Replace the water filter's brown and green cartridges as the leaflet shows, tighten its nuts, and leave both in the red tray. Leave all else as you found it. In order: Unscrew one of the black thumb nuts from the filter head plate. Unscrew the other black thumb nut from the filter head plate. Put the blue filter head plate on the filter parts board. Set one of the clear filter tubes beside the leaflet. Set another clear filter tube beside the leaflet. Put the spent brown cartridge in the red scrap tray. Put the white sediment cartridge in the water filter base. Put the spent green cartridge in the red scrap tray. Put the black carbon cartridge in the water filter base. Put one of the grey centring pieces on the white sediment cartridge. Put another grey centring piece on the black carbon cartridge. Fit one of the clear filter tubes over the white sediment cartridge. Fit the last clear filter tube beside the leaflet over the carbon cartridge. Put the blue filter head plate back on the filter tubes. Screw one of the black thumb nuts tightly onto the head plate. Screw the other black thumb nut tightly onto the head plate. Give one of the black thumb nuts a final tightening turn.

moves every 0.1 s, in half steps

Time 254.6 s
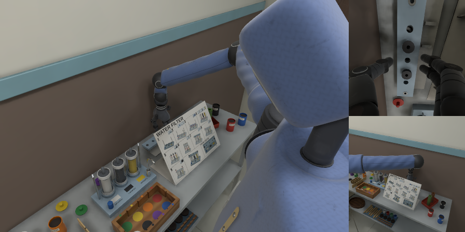C535 R485729528500600500576500435067t500455677i515544678m485545678e579593505

R500532497t500504500i500496500m500496500
R502516496500500500500t500511500i500489500m500489500
R502504496t500504500i500496500m500497500
Rt500508498i500493498m500494499
Rt500515496i500489497m500489498
Rt500518495i500487497m500488497
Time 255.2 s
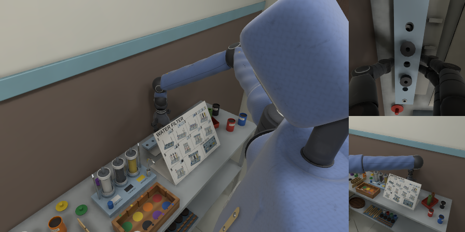C535 R485734528500600500576500435054t500462676i515538678m485538677e577594505

Rt500520495i500484497m500485497
R500494497
R500472497
R500442497
R500412497
R501396494e522470499
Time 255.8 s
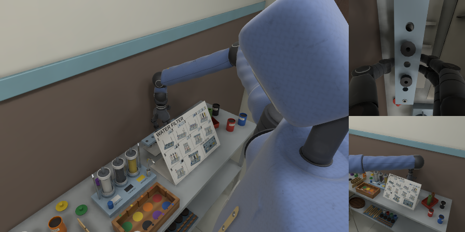C535 R485724528500600500576500435053t500462676i515538678m485538677e581592505

R493388488e512468499
R485390476e502474499
R473400460e494472499
R466412445e477476500
R456424431e463476500
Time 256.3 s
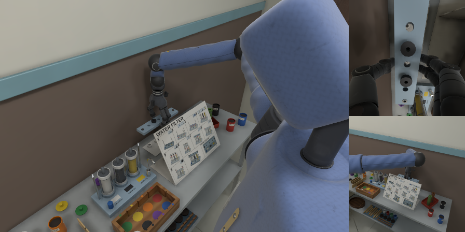C535 R480698520499600500576501435053t500462676i515538678m485538677e584584504

R448438421e453476500
R445452414e446466498
R445458411e442460496
R445460411e441462494
R445462411e438470494
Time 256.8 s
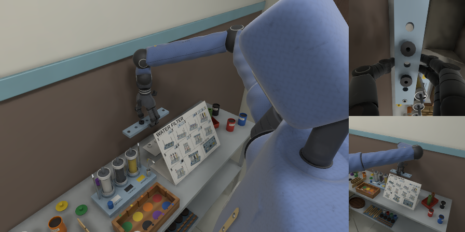C535 R465685498500600501576501435053t500462676i515538678m485538677e570574503

R445460411e434456489
R445460411e431448485
R445460411498500501500e434464485
R445460411e434476485
R445464411e429462479
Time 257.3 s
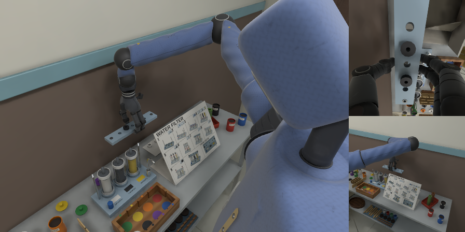C535 R450676474500600501576500435053t500462676i515538678m485538677e551563499

R447470412e426450471
R452490423e431470475
R462514436e444500485
R478538457e458522494
R489548476e472528499
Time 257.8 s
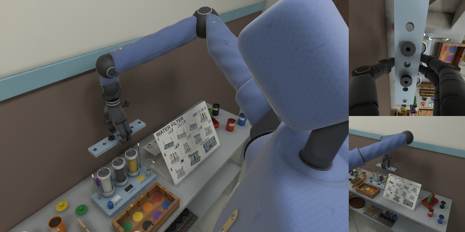C535 R438677456500600501576500435053t500462676i515538678m485538677e533557493

R497542490e484528502
R501524494e495520504
R502508496e500512503
Re501506502
hold
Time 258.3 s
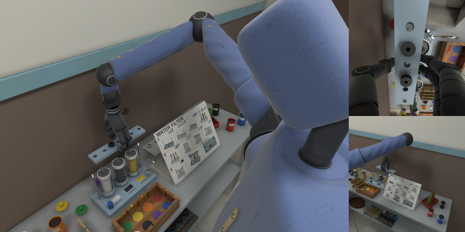C535 R438684455500600500576500435053t500462676i515538678m485538677e531560494

hold
hold
hold
hold
R501496474
R502498453
